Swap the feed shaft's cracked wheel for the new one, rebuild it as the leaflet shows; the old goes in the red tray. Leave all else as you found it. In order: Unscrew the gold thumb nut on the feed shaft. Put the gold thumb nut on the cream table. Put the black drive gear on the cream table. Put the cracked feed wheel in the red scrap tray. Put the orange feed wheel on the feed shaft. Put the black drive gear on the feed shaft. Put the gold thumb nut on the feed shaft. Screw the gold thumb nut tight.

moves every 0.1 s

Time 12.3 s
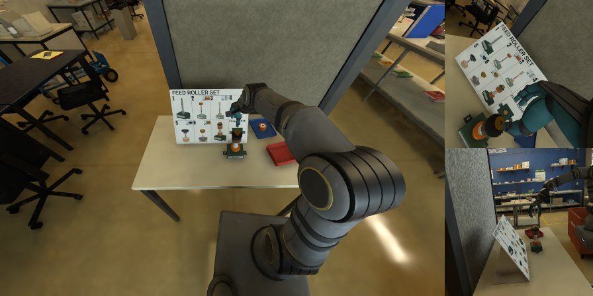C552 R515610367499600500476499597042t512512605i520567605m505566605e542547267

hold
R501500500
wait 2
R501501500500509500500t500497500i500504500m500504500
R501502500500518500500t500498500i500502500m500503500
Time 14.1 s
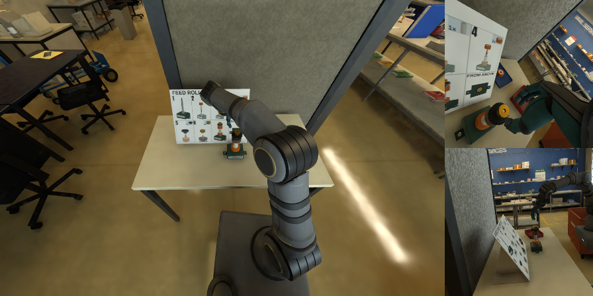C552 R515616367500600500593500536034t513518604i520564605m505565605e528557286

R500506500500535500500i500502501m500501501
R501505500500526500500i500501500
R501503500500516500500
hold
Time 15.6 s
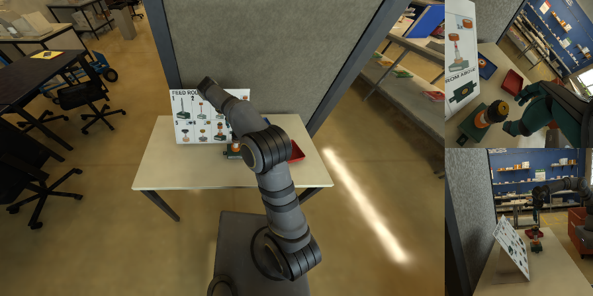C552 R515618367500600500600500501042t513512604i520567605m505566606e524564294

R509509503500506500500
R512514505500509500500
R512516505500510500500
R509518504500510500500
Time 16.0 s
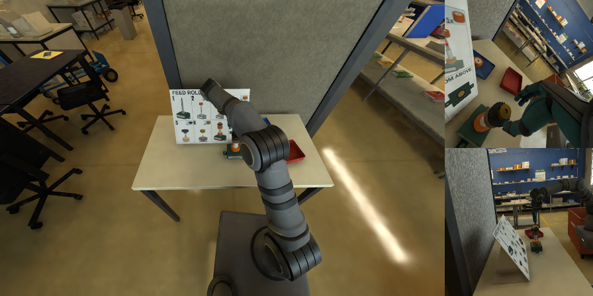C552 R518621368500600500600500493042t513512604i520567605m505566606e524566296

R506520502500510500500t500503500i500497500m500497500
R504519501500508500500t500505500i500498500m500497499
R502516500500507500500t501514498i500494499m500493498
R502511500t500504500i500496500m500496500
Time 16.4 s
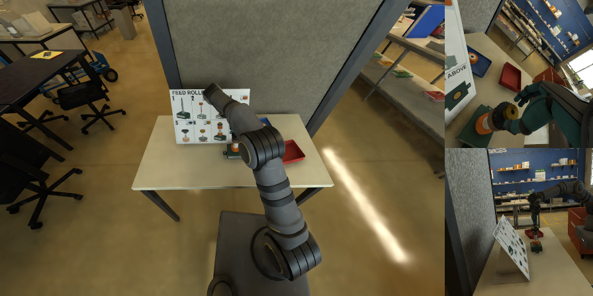C552 R519628369500600500599500483034t513517604i520564605m505563605e524570299

R501506500t500503500i500492500m500491500
Rt499496501i500491501m500497501
R501501500i500496500m500496500
Ri500496500m500501500
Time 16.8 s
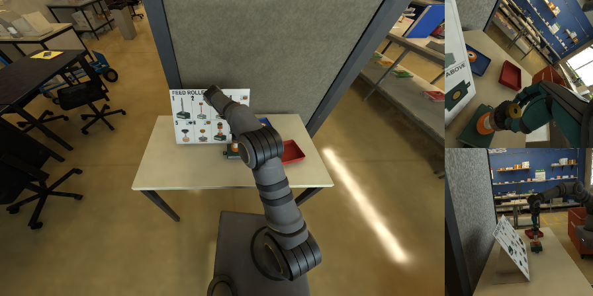C552 R519629369500600500598500481027t513517605i520556605m505557605e523570300

Rt501513497i499495498m500494498
Rt502526492i498489496m499489495
Rt503533487i498485494m499484493
Rt502523492i499489496m499488495
Rt502519494i499490497m500490496
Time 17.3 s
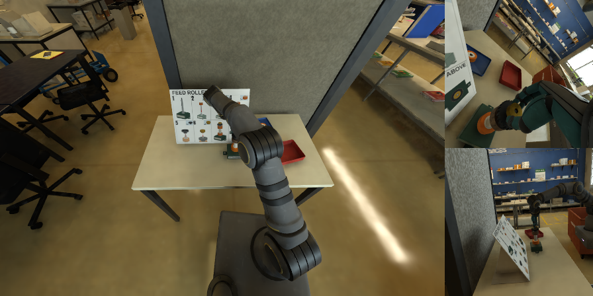C552 R519629369500600500598500481021t513522604i520555605m505556604e523570300

hold
hold
R501499499500482500500
R501499499500463500500
R501499499500444500500
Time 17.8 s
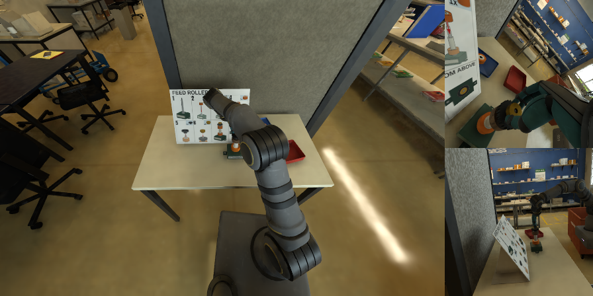C552 R519629369500600500600500504021t517522604i520555605m505555604e524567297

R501499500500434500500t499521493
R501499500500428500500t496524491i498488496m500490496
R500499500500426500500t493527489i498486495m500489495
R500499500500426500500t491528488i498485495m500489495
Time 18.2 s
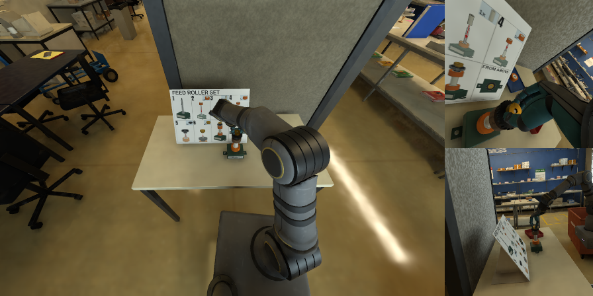C552 R519629369500600499567501574019t519523604i520555605m504554604e532554283

R500499499500428500500t491528488
R501500498500435500500t494527488m500487494
R503500499501442501500
R504500500501448501500t498526489m500484493
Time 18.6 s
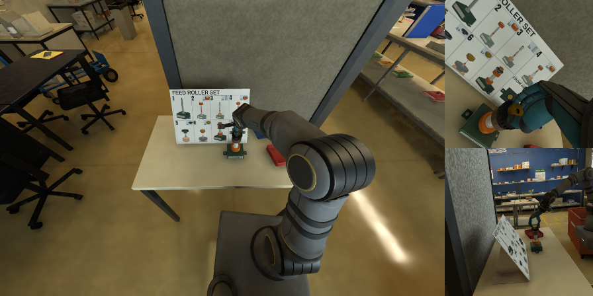C552 R518629368500600499500501600020t512524603i520555605m504557605e540550275

R505500500501450501500
R505500501500450500500
R504500502500449501500
R504499502500442502500e550522529
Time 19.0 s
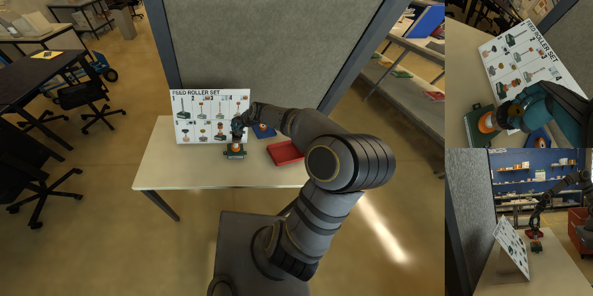C552 R519629368502600500446502584019t512524603i520554605m504557604e550551278

R503499502499435503500e553532539
R503498503499429503500
R503499503500427502500
R503499503500426502500
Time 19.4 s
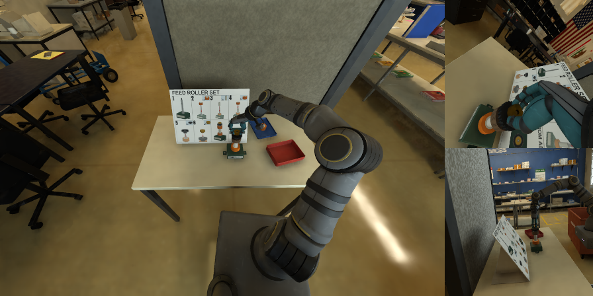C552 R518629368501600500402501521020t512522604i520553604m504556604e564562291

R503499503499431502500t500522492i499491497m501489496
R502500503499458501500t500508498i500497499m500496499
R501500503499491501500t499500500i500501500m500501500
R501499502499527500500t498499500i499501500m499501500
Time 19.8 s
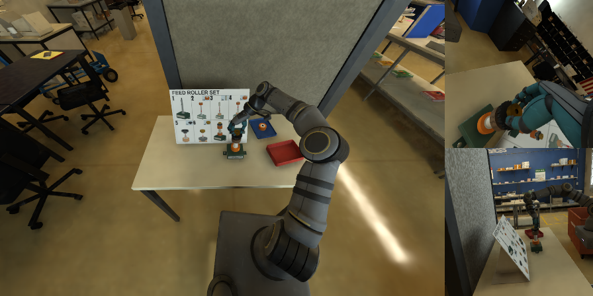C552 R519629369500600501402500479023t513521604i520555605m504557605e564574303

R501499502499552501500t498499500i499501500m499502500
R501500501499566501500t498498500i499502500m500502500
R501500500500572501500t499495500i500504500m500505500
R502501500500574500500t501495500i500506500m501505500
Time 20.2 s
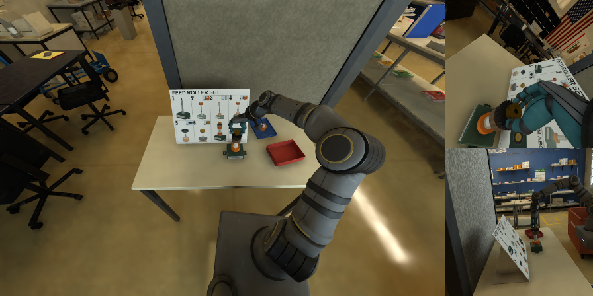C552 R518629369501600499412501548030t511517604i520559605m504560605e564561289

R502501500500574500500t501497500i500505500m501503500
R502500500501567500500t501499500
R501498500501560501500t501501500
R500496501502553501500
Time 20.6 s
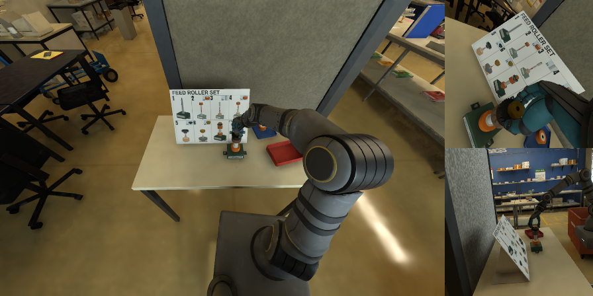C552 R519630368501600498468502595035t512515604i520563605m505562605e549551277

R499496501501551501500
R499497502501551500500
R500497502501553499500
R501498503501560498500
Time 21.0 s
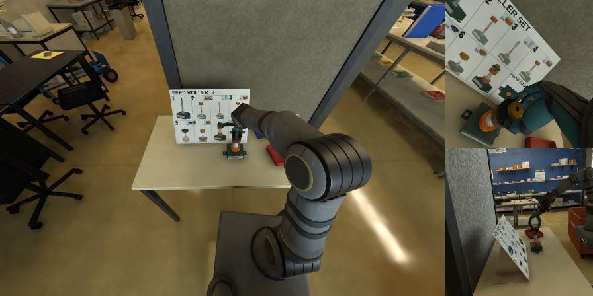C552 R519630368499600498524502597034t513516604i520563605m505562605e539550275

R502498503502567498500
R501498502502572498500
R501498501501575498500t500503500i500498500m501498500
R500499501500575498500t500504500i500492500m501492500
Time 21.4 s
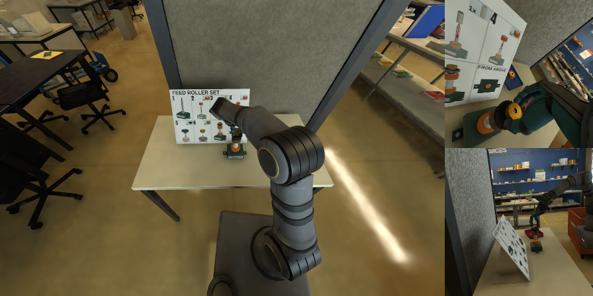C552 R519629369498600500580502560033t513516604i520562605m505562605e531555284

R500500500500568498500t500504500i500491500m500496500
R499501499499540498500t500499500i500496500m500496500
R500500499499507499500t501500500i500499500
R500500499500471499500t501512498i500495499m500495499
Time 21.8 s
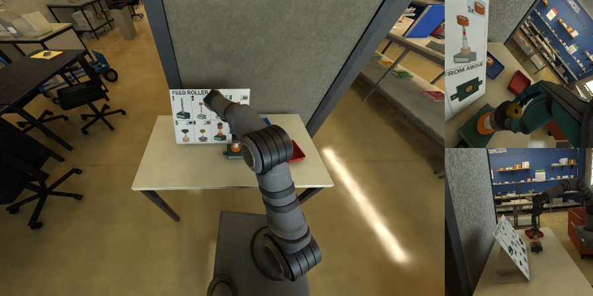C552 R519629369500600500599500513026t513518604i520556605m505557605e524564293

R501499499500447500500t502524493i499490497m499490496
R500499499500433500500t502526491i499488496m499489495
R501499499500428500500t502527490i498487496m499488495
R501499499500427500500t502529488i498486495m500487494
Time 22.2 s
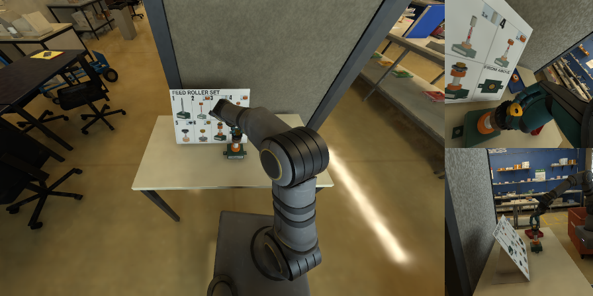C552 R519629369499600499573501568021t514522604i520555605m505555604e531554282

R501499498500428500500
R501499499500435500500t501530487i497483494m500484494
R502499499501442500500
R502500500501448500500e528499499
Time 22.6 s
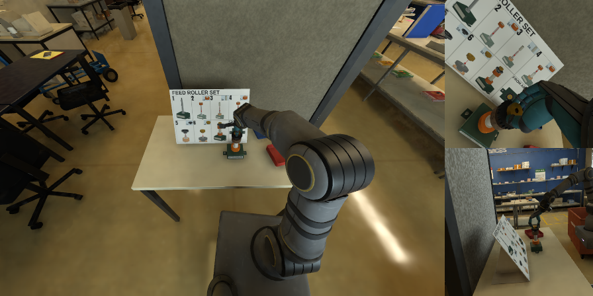C552 R518629368500600499499501600020t514523604i519556605m505556605e540550274

R503500500501449500500
R503500500501450501500
R502500501500447501500
R502499501500441502500
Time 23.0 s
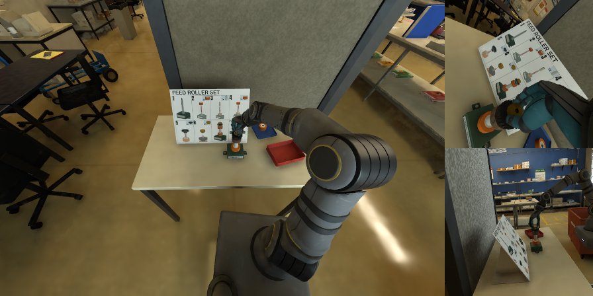C552 R519629369502600499445502584020t514523604i519555605m505556605e551551278

R502499501500433502500
R502499501500428502500
R502499501500426502500
R502499501499425502500t500530488
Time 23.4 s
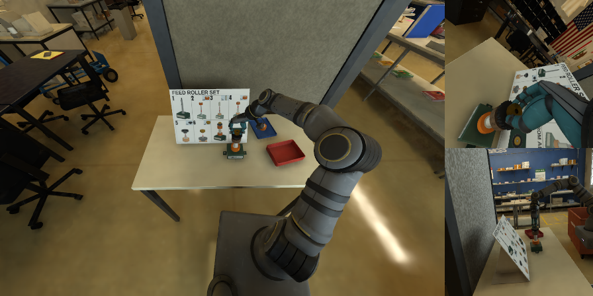C552 R518629369501600501402501520020t514522604i519555605m505555605e564562291

R502499501499433501500t499522492i499488496m500488495
R502500501499460501500t499507498i500497499m500497499
R501500501499494501500t500500499i500501500m500501500
R501499501500529501500t500499500i499502500m500502500
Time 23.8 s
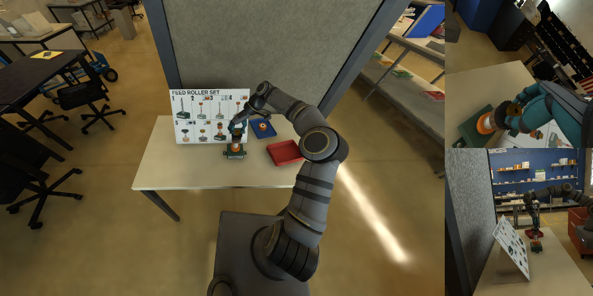C552 R519629369500600500402500480024t515520604i519556605m505556605e564574303

R501499500500553500500t500499500i499502500m500502500
R501499500500567500500t500499500i499502500m500502500
R502500499500572500500t500495500i500505500m500506500
R502501499500574500500t499495500i501505500
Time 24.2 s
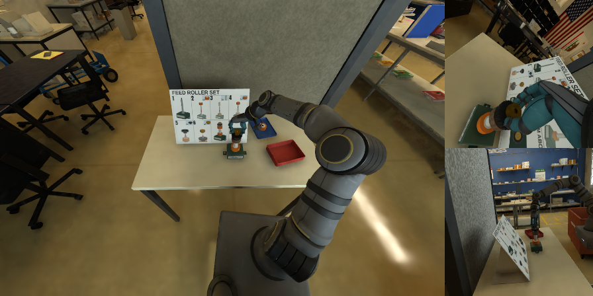C552 R518629369501600500413501550031t514517604i518560605m505561605e563560289

R502501499500573500500i501503500m500503500
R501500500501566500500t499499500i501501500
R501497501501559501500t499501500
R500496501502553501500
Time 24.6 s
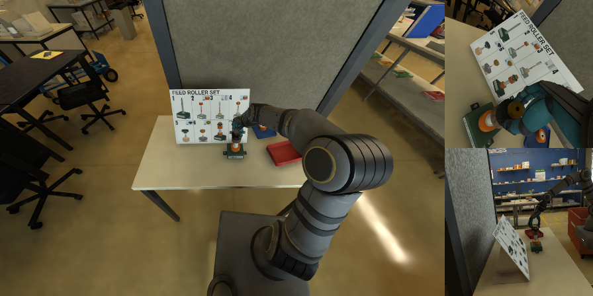C552 R519630369501600498469502595035t513515604i520562605m505562605e548550277

R499496501501551501500
R499497501501551500500
R500498502501553499500
R501498502501560498500
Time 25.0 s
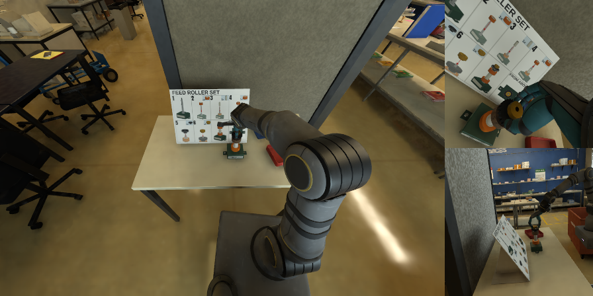C552 R519629368498600498526502597034t513516604i520562605m505562605e539550275

R502498502501567498500
R501498502501572497500
R501498502501575497500t500503500i500496500m501496500
R500499501500575497500t500509500i500495500m501495500
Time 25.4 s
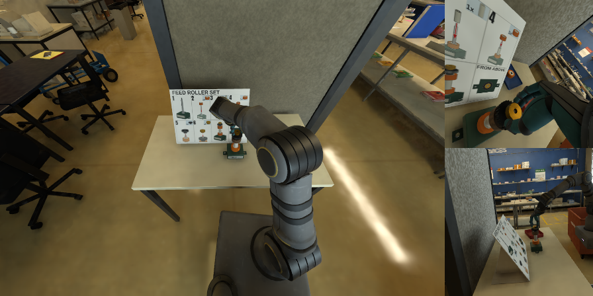C552 R519629369498600500587502549031t513517604i520561605m505561605e530555284

R500500499500568498500t500504500i500495500
R499500498500547498500t500499500i500495500m500495500
Rt501502500i500499500m500499500
Rt501512497i500495498m499495498
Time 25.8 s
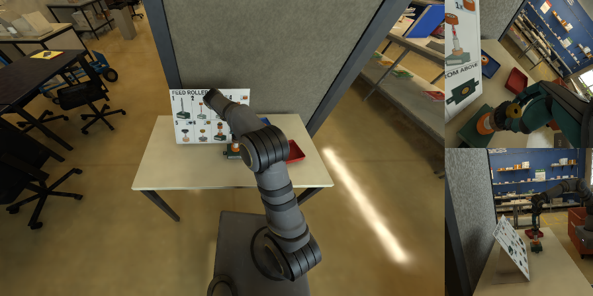C552 R519629369500600500600500500026t513519604i520557606m506557605e524565295

R500500499t502520494i499492497m499492496
Rt502520494i499491497m499491496
Rt502522493i498489497m500489496
R501499499500494500500t501519494i498490497m500490496
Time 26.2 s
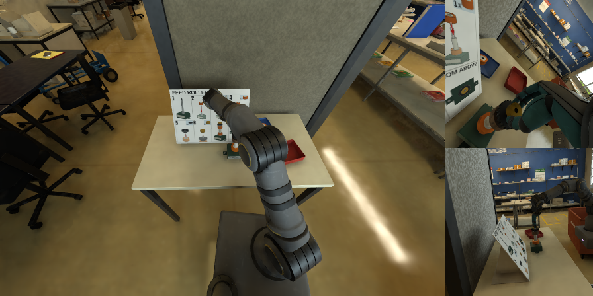C552 R519629369500600500600500500021t513522604i520556605m505556605e523566296

R501499500500486500500
R501499500500468501500
R501499500500450501500m499491497
R501499499500436500500t501518495i499491498
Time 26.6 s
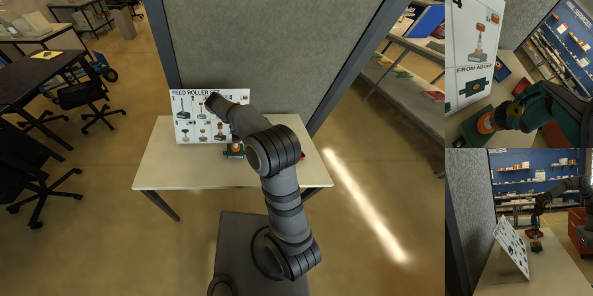C552 R519629369499600500593501537021t513522604i519556605m505556605e526561290

R501499499500429500500
R501499499500427500500
R501500499500428500500
R501500499500433500500t499517494m501492497
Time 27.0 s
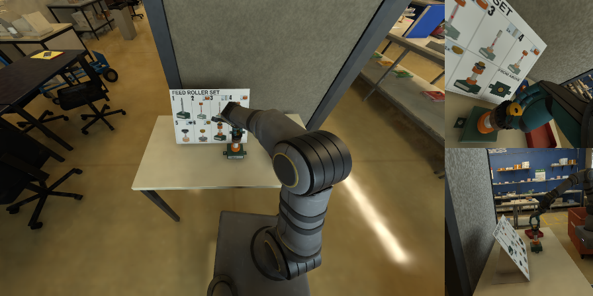C552 R519629369500600499538501593021t514523604i519556605m504556605e535551278

R501500499501440500500e527493487
R502500500501446500500
R502500500501449500500
R502500501500450501500t499515496i499490497
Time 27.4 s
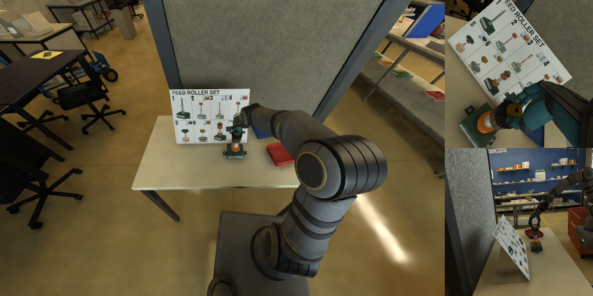C552 R519629369501600499477501597021t513523604i520557605m505557605e544549274

R502500501500449501500
R501499501500444502500
R501499501500436502500
R501499501500430502500
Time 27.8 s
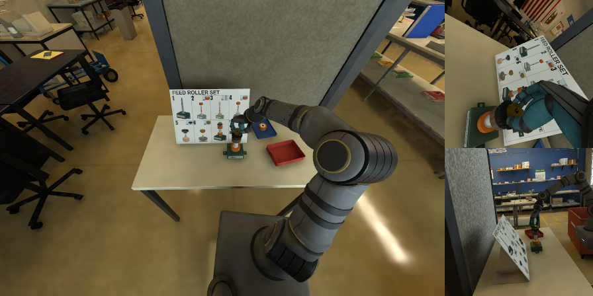C552 R519629369502600500423502564021t512522604i520555605m506557605e556554282

R501499501499427503500
R502499501499426502500
R502499501499426502500t501516495i499494498m500493497
R502500501499448501500t500507498i500497499m500497499
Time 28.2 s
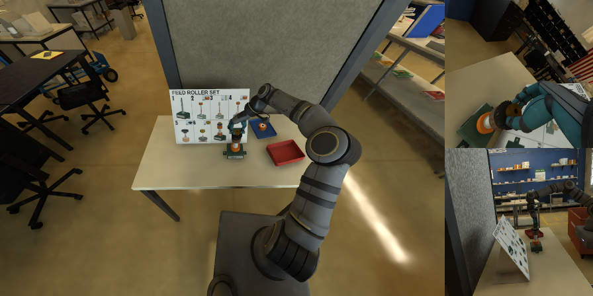C552 R518629369501600501401501487022t513521604i520555605m506556605e565569298

R502500500499480501500t499500500i500501500m500501500
R501499500499517501500t499499500m500501500
R501499500500545500500t499498500i499501500m500502500
R501499500500563500500t499498500i500502500m500502500
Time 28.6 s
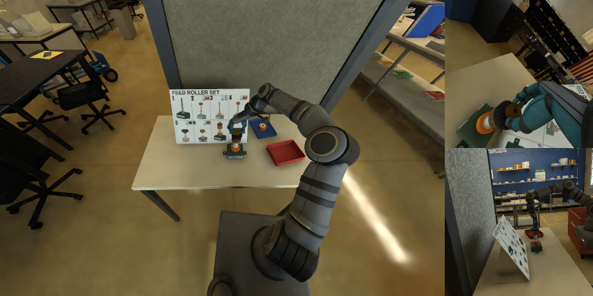C552 R518629369501600500400501504026t512519604i520558605m506558605e565570299

R501500499500571500500t500496500i500503500m500504500
R502501499500574501500t500496500i500503500m500503500
R502501499500574501500
R502500500500569500500i500502500
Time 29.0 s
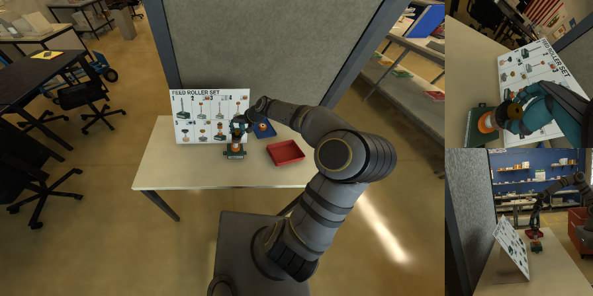C552 R519630369501600499434502575033t512515604i520560605m506562605e558555283

R502498500501562500500t501500500m500501500
R500497501502555501500i500502500
R500496501502551501500
R499497501501551501500
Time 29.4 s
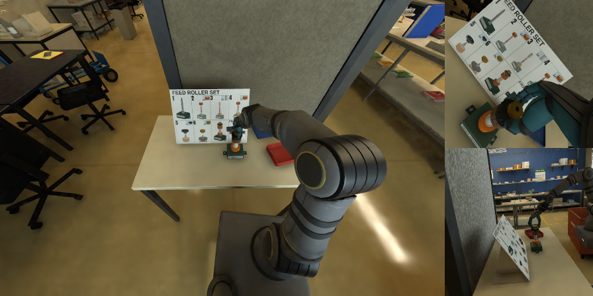C552 R519629368500600498491502600034t513515604i520562605m506562605e544550275

R500497502501552500500
R501498502501558499500
R502498503501565498500
R501498502501571497500
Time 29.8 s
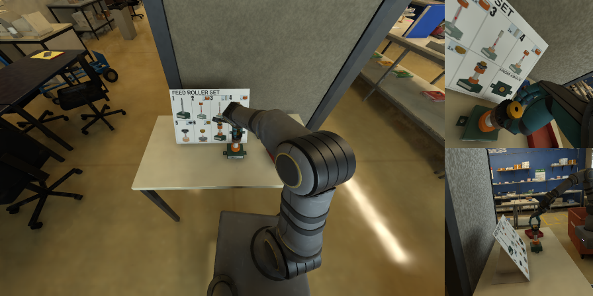C552 R519629369498600498553502585035t513515604i520563605m506562605e536551277

R501498502501574497500t500502500i500499500m500499500
R501498501501575497500t500505500i500496500m500496500
R500499500500573498500t500505500
Rt500502500i500496500m500496500
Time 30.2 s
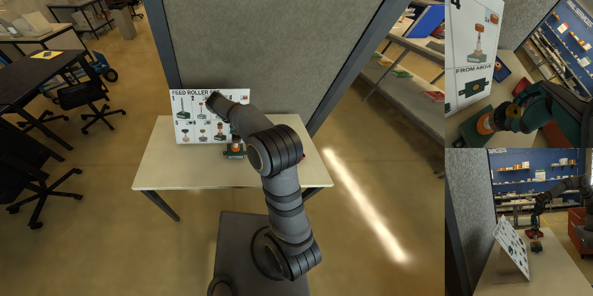C552 R519629369499600500598501519028t513519604i520559605m506559605e527560290

R500500499499517499500t500499500i500496500m500496500
R500500499500480499500i500496500m500496500
R501499499500453500500i500496500m499500500
R500499499500436500500t501507499i500499500m499498499
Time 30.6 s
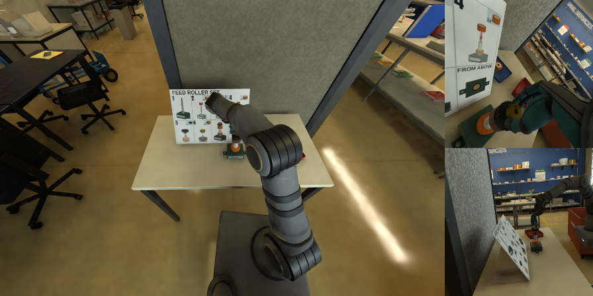C552 R519629369499600500592501538026t513517604i520555605m505557605e526560290

R500499499500429500500t501515497i499496499m499495498
R500499499500427500500t502522494i499492497m500491497
R500499498500428500500t501519494
R501499499501433500500t501519495i499489497m500491497
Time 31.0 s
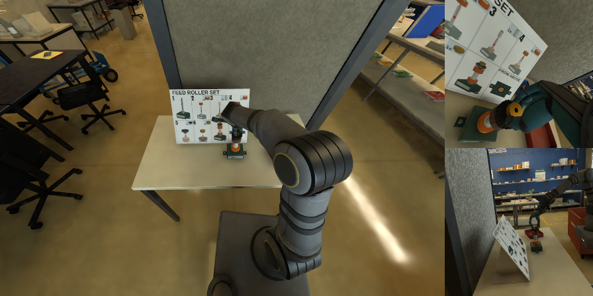C552 R519629369500600498536502593022t514522604i521557605m505556605e536551277

R501499499501441500500t500518495
R501499500501448501500t500517495i498488497m500490497
R501500500501451501500m500490496
R501500501500451501500
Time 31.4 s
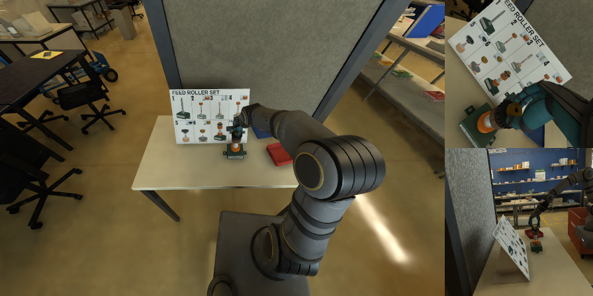C552 R519629368501600499477501597021t513523604i521557605m505557605e543549274

R501500501500449501500
R501499501500443501500
R500499500500436502500e547525534
R500498500500430503500
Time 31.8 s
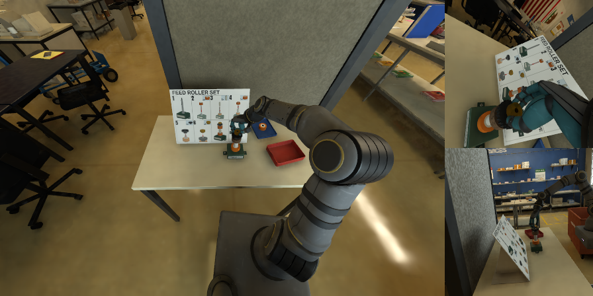C552 R519629369502600499423502564021t512522604i520556605m505556604e554553281

R501498500500427503500
R501498500500425502500
R501499500500426501500t502517495i498491497m500492497
R502499500499448501500t501508498i499496499m500496499
